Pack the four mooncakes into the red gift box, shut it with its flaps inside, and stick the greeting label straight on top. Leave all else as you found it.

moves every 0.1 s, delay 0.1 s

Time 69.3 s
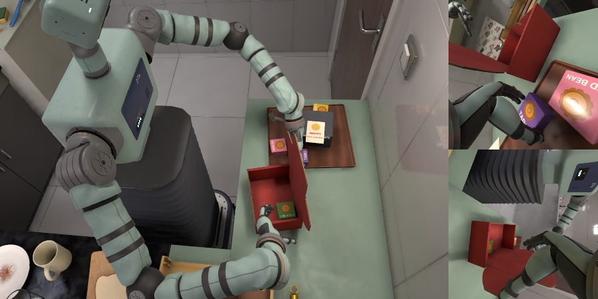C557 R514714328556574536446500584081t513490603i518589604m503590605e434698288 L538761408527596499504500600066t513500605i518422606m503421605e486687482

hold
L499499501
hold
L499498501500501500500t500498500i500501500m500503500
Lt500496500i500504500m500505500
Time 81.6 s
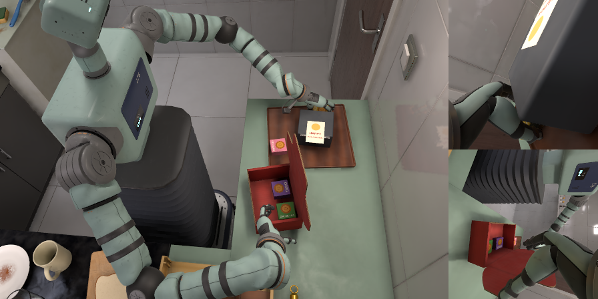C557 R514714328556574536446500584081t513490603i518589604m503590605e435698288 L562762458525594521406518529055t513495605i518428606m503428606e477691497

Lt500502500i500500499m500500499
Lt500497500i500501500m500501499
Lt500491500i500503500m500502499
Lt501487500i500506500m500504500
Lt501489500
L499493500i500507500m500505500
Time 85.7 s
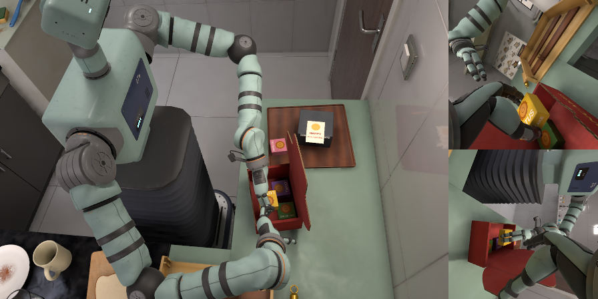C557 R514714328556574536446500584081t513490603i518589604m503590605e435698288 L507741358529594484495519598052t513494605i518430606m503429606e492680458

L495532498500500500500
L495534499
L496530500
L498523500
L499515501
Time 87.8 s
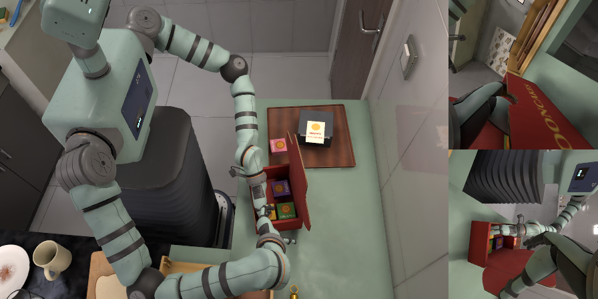C557 R514714328556574536446500584081t513490603i518589604m503590605e435698288 L505762356529594484495518598066t512500604i518422606m503422606e485694453

L499488501m500499499
L499479501
L499475502
L500474504501500501500
L502476514503500501500e513474509
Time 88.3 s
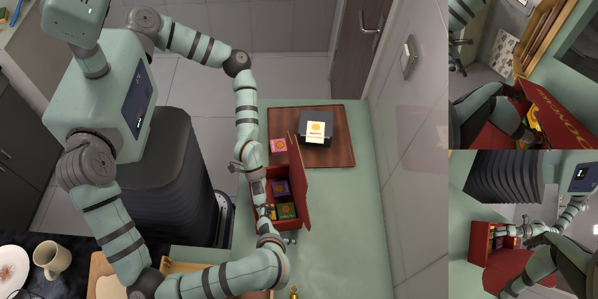C557 R514714328556574536446500584081t513490603i518589604m503590605e435698288 L505754357529594484495518598067t513500604i518422606m503421605e487690455

L503477526503500501500e514472518
L506477537503500502500e513471530
L508478546503500502500e511470537
L510482551503500502500
L510488553503500502500
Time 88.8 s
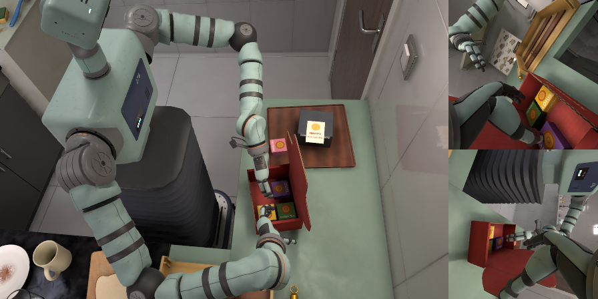C557 R514714328556574536446500584081t513490603i518589604m503590605e435698288 L509741378526596490494512599067t513500604i518422606m503421605e494673473

L510494553503500502500
L509500554504500502500
L509507553504500503500
L511513551504499503500
L514518547505499504500
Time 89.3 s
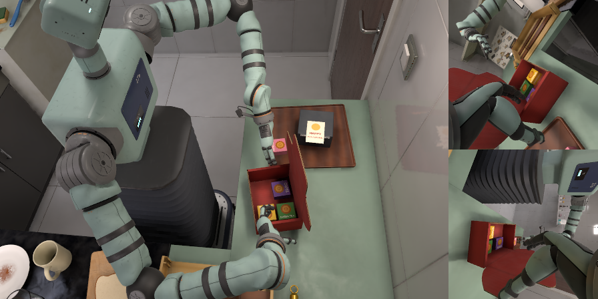C557 R514714328556574536446500584081t513490603i518589604m503590605e435698288 L513743406522597495493506600067t513500604i518422606m503421605e491661491

L515520540505500504500
L515516528504500503500
L513510517
L508504509
L501501503501500500500
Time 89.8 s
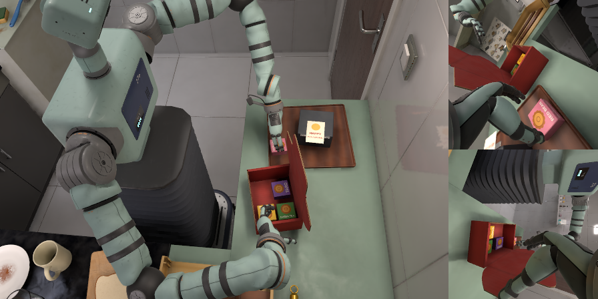C557 R514714328556574536446500584081t513490603i518589604m503590605e435698288 L520751420517598500493501600067t513500604i518422606m503421605e493652486

hold
hold
hold
hold
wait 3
L498505500
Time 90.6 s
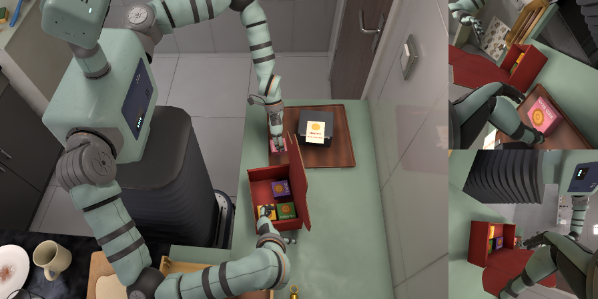C557 R514714328556574536446500584081t513490603i518589604m503590605e435698288 L520751420517598501493500600067t513500604i518422606m503421605e493652486

L497513500
L498517500
L499517501
L499515501
L498511500
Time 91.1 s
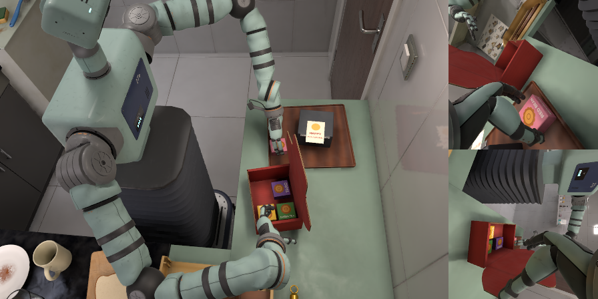C557 R514714328556574536446500584081t513490603i518589604m503590605e435698288 L519759420517598501493500600067t513500604i518422606m503421605e493660485

L498505500500499500500
L499501501
hold
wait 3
L499498501
hold
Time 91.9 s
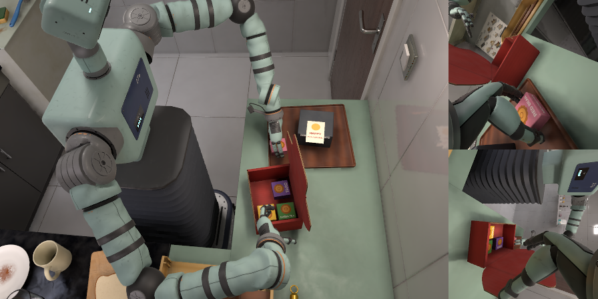C557 R514714328556574536446500584081t513490603i518589604m503590605e435698288 L519762420517599501492500600067t513500604i518422606m503421605e493662485

L499498501
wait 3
Lt500494500i500503499m500506500
hold
Lt500494500i500504500
Lt500495500i500506500m500505500
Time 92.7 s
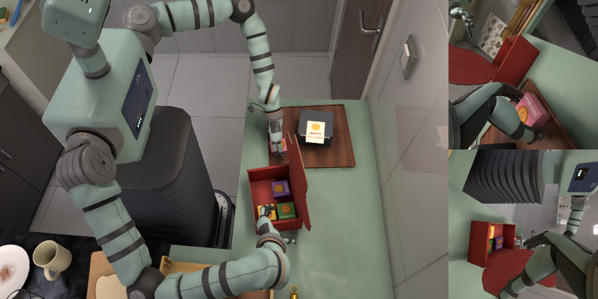C557 R514714328556574536446500584081t513490603i518589604m503590605e435698288 L519762420517599501492500600058t513496604i518425605m503426605e493662485

Lt500495500i500507500m500505500
Lt500495500m500505500
Lt500497500i500501500m500500501
Lt500493500i500503500m500501500
Lt500488500i500506500m500502500
Lm500504499
L498494500t500488499i499508500m500505499
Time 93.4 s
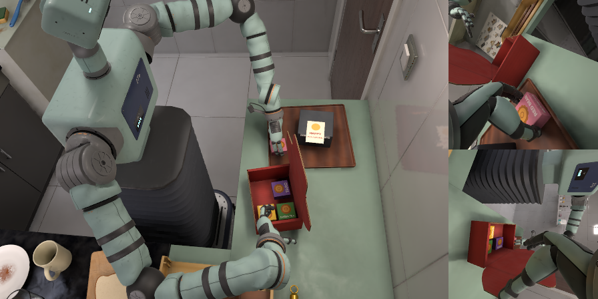C557 R514714328556574536446500584081t513490603i518589604m503590605e435698288 L519762420517599501492500600051t513492605i518429605m503428605e493662485

L498486498
L494478492500500499500
L489472483500499499500t501488499
L486468475
L485466470500499500500
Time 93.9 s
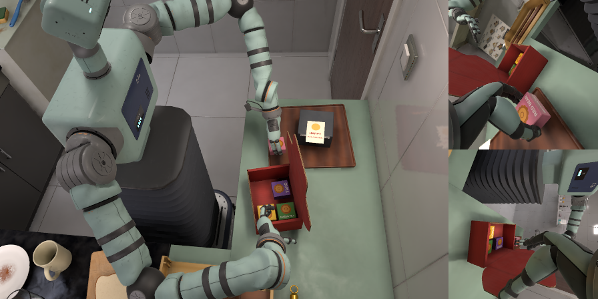C557 R514714328556574536446500584081t513490603i518589604m503590605e435698288 L517752415518598502491500600051t513492604i517429605m503429605e492660489

L485469466
L486474462500499500500
L486481459
L485490457
L485496457499500500500e505509463
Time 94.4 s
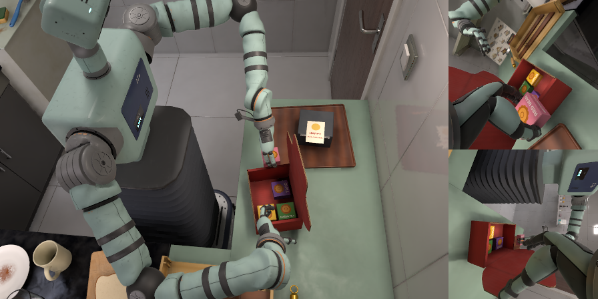C557 R514714328556574536446500584081t513490603i518589604m503590605e435698288 L510739394518598502490499599051t513492604i517429605m503429605e494658481

L486500459e503510463
L488502466e501509469
L491502477e499509478
L494500488
L497499497
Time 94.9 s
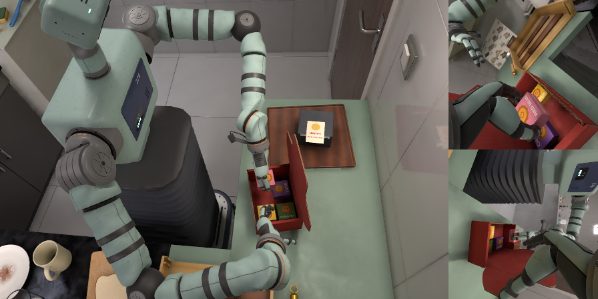C557 R514714328556574536446500584081t513490603i518589604m503590605e435698288 L505740375518598502490500599051t513492604i517429605m503429605e496663463

hold
hold
hold
L498507501500499500500
L497518502
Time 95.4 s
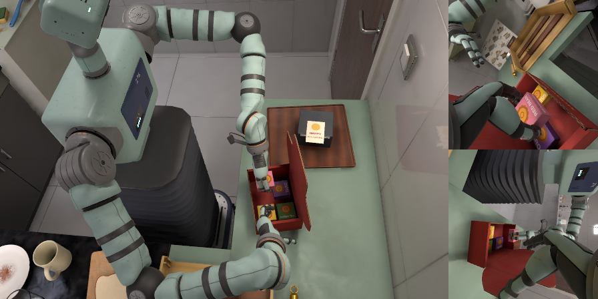C557 R514714328556574536446500584081t513490603i518589604m503590605e435698288 L505741375518598502489500599051t513492604i517429605m503429605e496665463

L496528504
L495535504
L496534503
L497527502
L498519502
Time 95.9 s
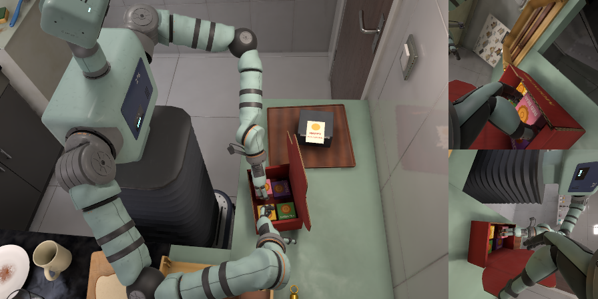C557 R514714328556574536446500584081t513490603i518589604m503590605e435698288 L503759376518598502489500599051t513492604i517429605m503429605e492679462

L499512501
L499505501
hold
hold
Lt499488499i501508499
hold
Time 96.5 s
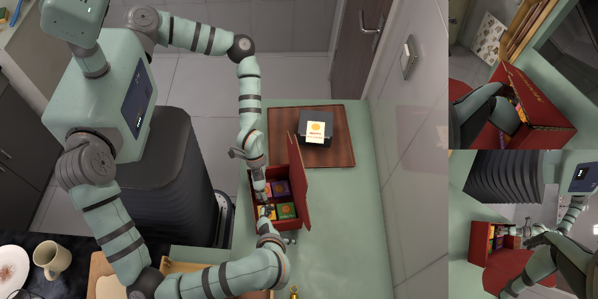C557 R514714328556574536446500584081t513490603i518589604m503590605e435698288 L503762376518598502489500599051t513492604i518429605m503429605e491682462

Rt500505501i500495501m500494500 Lt500494500i500504500m500502500
Rt500510501i500490501m500489500 Lt501500500i499500500m499500500
Rt500504501i500498501m500499500 Lt501501500i499499500m500499500
Rt500502500i500499500m500499500 Lt501501500i499498500m500498500
Rt500503500i500497500m500496500 Lt500502500i500498500m500497500
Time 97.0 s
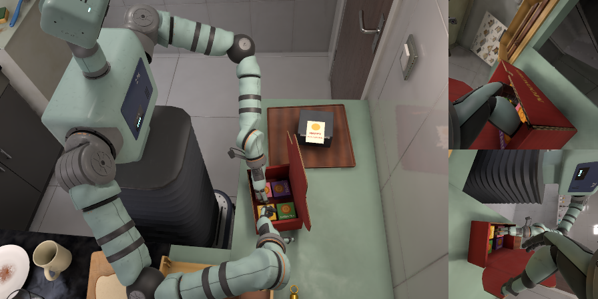C557 R514714328556574536446500584075t513496605i518584606m503584605e435698288 L503762376518598502489500599054t513494604i517428605m503428605e491682462

Rt500505501i500495500m500496500 Lt500503500i500497500m500497500
Rt500502500i500504499m500499500 Lt500506500i500494500m500495500
Rt500502500i500505498m500498500 Li500495500
hold
Ri500500499 Lt500501500
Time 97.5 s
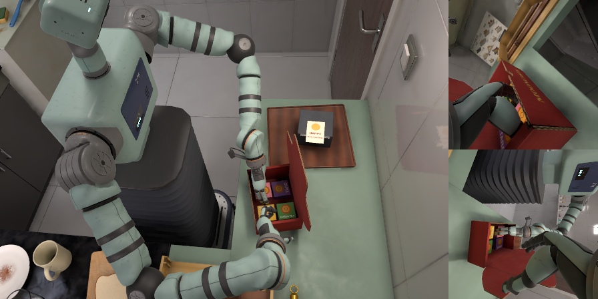C557 R514714328556574536446500584069t513500605i518582606m503580605e435698288 L503762376518598502489500599065t513499605i517422605m503422605e491682462

Ri500497500
Ri500501500
R499498502t500505501i500498501m500498500 L499494501
R500498503500499500500t500499500i500499500m500500499 L499485501
R502499505499498499500t500503500m500499500 L500477501500501500500
R503499506499498499500t500506500i500496500m500498500 L499471500499503498500
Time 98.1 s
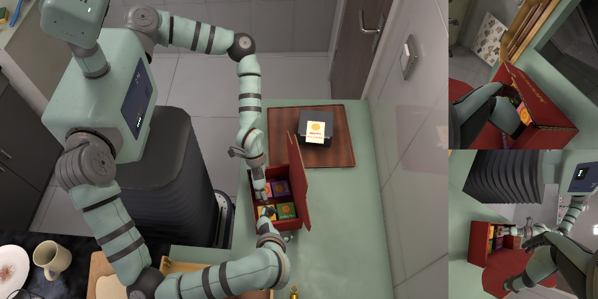C557 R514714329556574537445500584064t513502605i517580606m504578605e435698289 L503758376518598502489500599066t513500604i517422605m503422605e493678462

R504499507500497499500t500510500i500495500m500497500 L501469499498506495500
R505499508500497499500t500496499i500500499m500501500 L504469498497509492500
R507498508499497499500 L507469501497512490500
R508497508499496499500 L508468508497513490500e506470510
R509497507500496500500t500496500i500501500 L509467516497513490500
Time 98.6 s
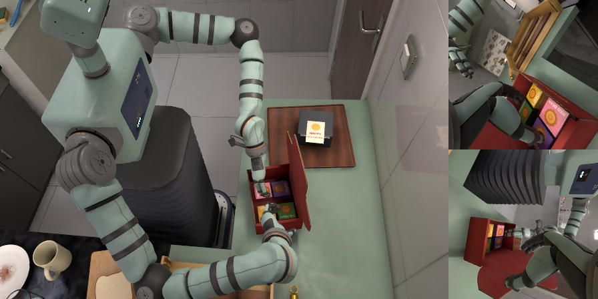C557 R517715332555574539441502581061t513504605i518578605m504577605e439697291 L506744375529596496503504600066t513500604i517422605m503422605e495669466

R511497507500496501500 L509466523497513489500
R512498508500495501500 L510466528497513489500
R511498508500495500500 L511467530497513489500
R510498506500496500500 L512468530497513489500
R508498505500497500500 L513470527497513489500
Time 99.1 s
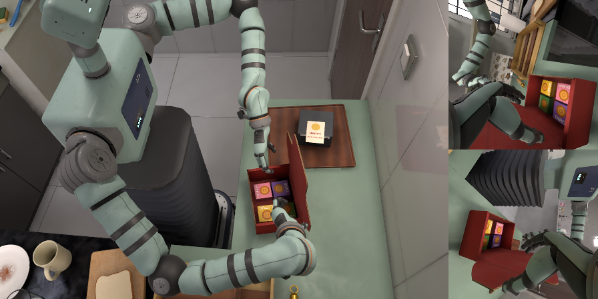C557 R524714336550574544433501575066t513500605i518579605m504578605e450694296 L512724389547586480531505595066t513500605i517422605m503422605e494647483

R507499504500497500500 L515475523498512490500
R506499504 L516483517498511490500
R504498503500498500500 L514491511498509492500
R503498503 L510498507499507494500
L506501503500504496500
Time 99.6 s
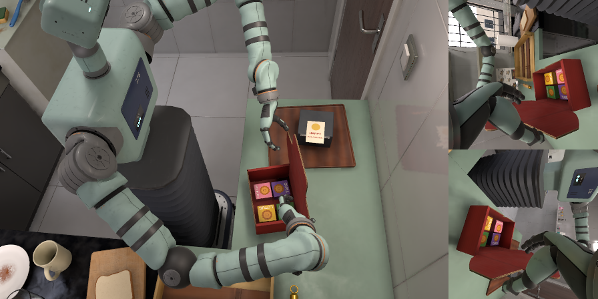C557 R528714338548574547430500571066t513500605i518579605m504578605e454692299 L520714398556576466550501587066t513500604i517422605m503422605e491636487

R500498501
L499499501
hold
hold
R501504502t500504500i500495500m500495500 L502502498t500495500i500506500m500505500
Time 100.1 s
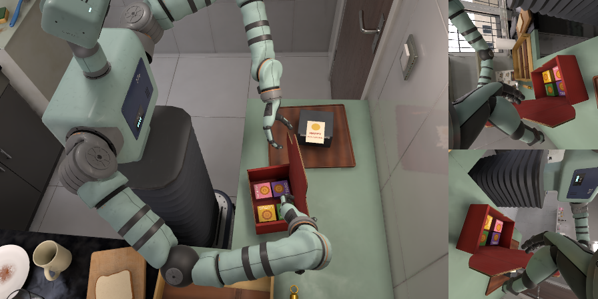C557 R528714339548574547430500571066t513500605i518579605m504578605e454692299 L521715398557574465552500585066t513500604i517422605m503422605e491636487

R504509505 L505507495
R507511507500501501500t500504500i500495500m500495500 L507510494t500495500m500505500
R508511508t500504500i500495500m500495500 L509511494t500495500i500506500m500505500
R507510508500501500500t500504500i500495500m500495500 L508510495t500495500i500506500m500505500
R504508506500502499500t500504500i500495500m500495500 L505508496m500505500
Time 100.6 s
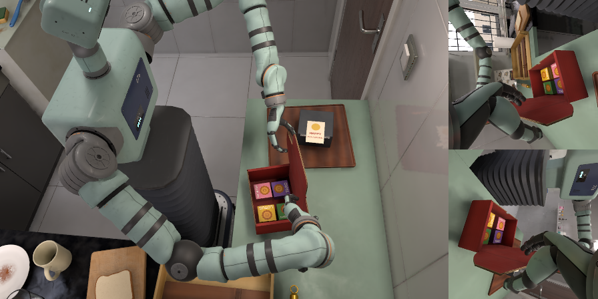C557 R531719341548574547430499572057t513504605i517573605m504573605e457693303 L525719396557575465552500585054t513495605i517428605m503427605e493640483

R500503504500506499500t500504500i500495500m500495500 L501503497499494500500t500496500i500505500m500505500
R497499502499511500500t500504500i500495500m500495500 L497500499499488500500t500496500i501505500m500505500
R495498501499514500500t500504500i500495500m500495500 L494498500500486499500t500496500i501505500m500505500
R493498501500514500500t500504500i500495500m500495500 L492498500500486499500t500501500i500505500m501500500
R492498501500514500500t500499500i500495500m499500500 L492499499500485500500i500505500m500499500
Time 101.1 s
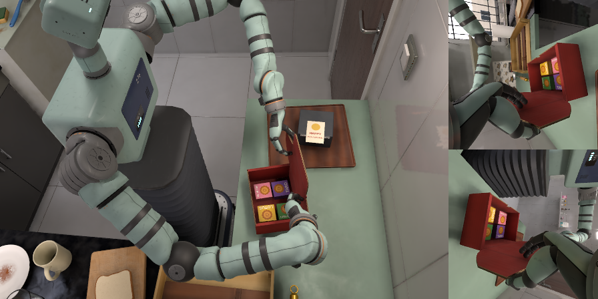C557 R531722342555575537444500583043t513510605i517565605m504565605e450699301 L526722394562574475537500593041t513489604i518437605m503435605e492653488

R492499501500515500500i500495500m500501500 L493499498500484500500i500504500
R492499502501517499500i500495500 L493499497500483500500i500504500
R492499504501518499500i500495500 L493499496500482499500i500504500
R493499504500518500500i500495500 L494498496500481499500i500504500
R494499505500518500500i500495500 L495499496499481499500i500505500
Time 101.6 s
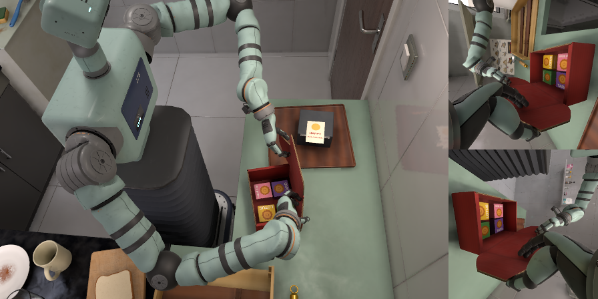C557 R528722343564574521468500595042t511508604i517558605m504565605e441705299 L523722394566575494510500599041t511492604i518443605m504433605e491665489

R494500505500517500500i500495500 L495499495499482499500i500505500
R495500506501517500500i500495500e488513507 L495499495500483499500i500505500
R496500506501517500500i500495500e489513509 L496500495500483500500i500505500
R496500505500517500500i500494500e491512509 L496500495500483500500i500505500
R497500505500517500500i500494500 L497500496500483499500i500505500e500513476
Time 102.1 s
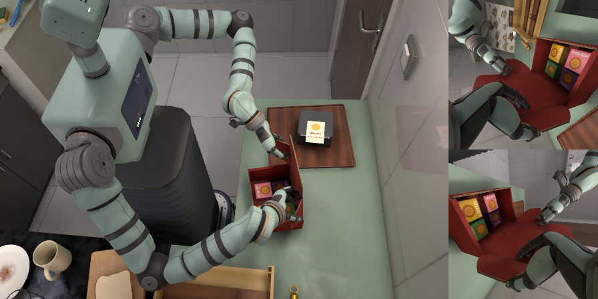C557 R526722344567575499501500600039t511507604i517551605m504565605e433711300 L520722392565575515477501597038t511492604i518450605m503434605e491676480

R497500505500516499500i500494500 L497500496501484499500i500505500
R495500506t502502500m499500500 L496500495i500505500
R493500506500501500500t502507500i500497498m499499500 L494501494500500500500t502495500i500501499m500501500
R492500507500497500500t502513499i500495497m500497499 L492501495500504500500t502490500i499503498m500502500
R492499507500496500500t502516498i500494496m500496499 L491500496500504500500t502484499i499505497m500504499
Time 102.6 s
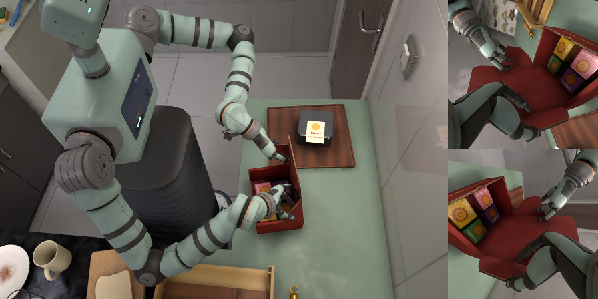C557 R523723346566574487520500598033t511508604i517542605m503565605e429716303 L518723389561574527459500591034t511492604i518456605m503434605e491681472

R493499506500495500500t502513499i500496498 L493499496500504500500t502485498i499506497m500504499
R495499504500496500500t502512499i499494499m500494500 L495499497500504500500t502486498i500507498m500506499
Rt501510499 Lt501489498i500506499m500505500
R498498502t501510498i499495499m500495500 Li500505500m500505500
Rt501509498i500495498m500495500 Lt501492498i500505499m500504500
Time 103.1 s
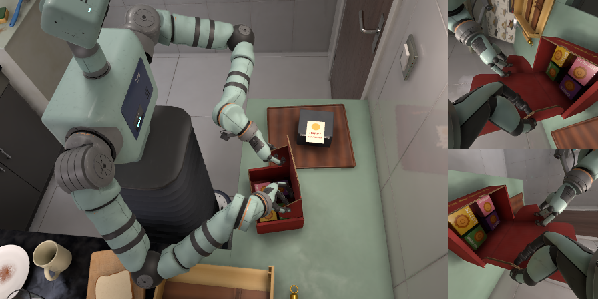C557 R520723348566574491514500599012t512522604i516535602m503557604e428715302 L516723387562574524465500594012t513477603i517464602m503441604e491681471

Rt501509498i500495498m500495500 Lt501491498i499505498m500504499
Lt502490498i499505497m500505499
Rt502511498m500495499 Lt502489498
R499499502500499500500 L499499500500501500500m500503500
R498499503500498500500t502512497m500497499 L498499499500502500500
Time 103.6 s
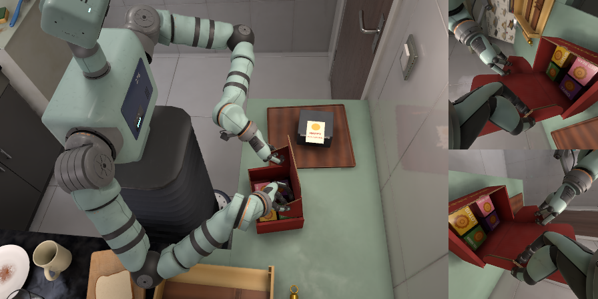C557 R520723348566574491514500599006t512523604i517533602m503551604e428715302 L516723387562574524465500594007t512476604i516465602m503447603e491680471

R496499504500496500500m500498500 L496499498500503500500i501506497
R496499504500495500500t502512497 L496499498500504500500m500501500
R496498504500495500500 L497499498500505500500t501490497
R497498503500496500500 L497498498500505500500i501507497m500501500
R497498502500496500500i499495497 L497498499500505500500
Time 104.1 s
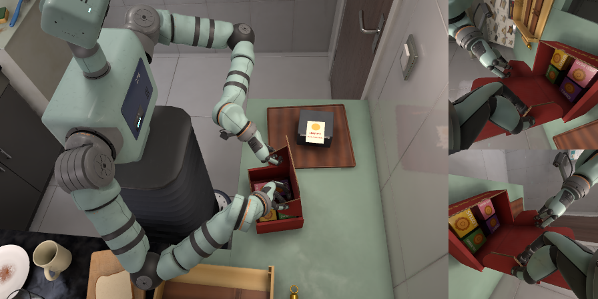C557 R519723350567574496507500600005t513524604i518534603m503548604e428714301 L515723386564574519472500596006t512475604i515464603m503449604e492679472

R498499501500496500500
Lm500501500
L499499501t501489497
hold
hold
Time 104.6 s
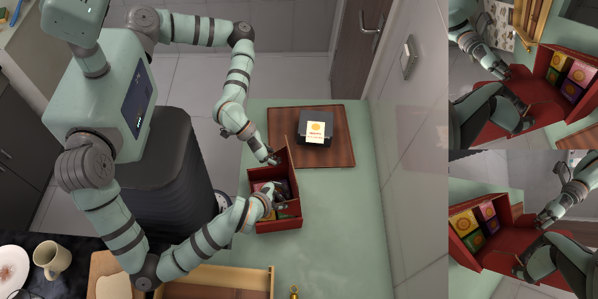C557 R519723350567574499503500600005t513525604i515535603m503548604e428713300 L514723385565574517475500597006t512476604i516465603m503450604e492679473

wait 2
R498499502
R493502502499500498500 L493503500500500498500
R487507501499500495500 L486508500500500495500
R482511501500500494500 L482512499501500494500
R481514500500500494500 L481514499502500494500
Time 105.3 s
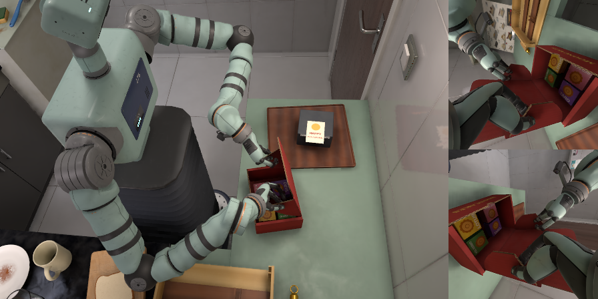C557 R514726350571571498502500600005t512525604i515536603m503548604e421717301 L510726385569570518475500597006t512476604i516465603m503450604e490684471

R483516499499500493500 L483516499502500494500
R484517500499500493500e471513513 L484517499501500494500e492517492
R486519500499499494500t501510498i501493497 L485519500501502493500e493514494
R488519499500497494500 L487520501501503493500
R490519498500496494500 L489519502501503494500
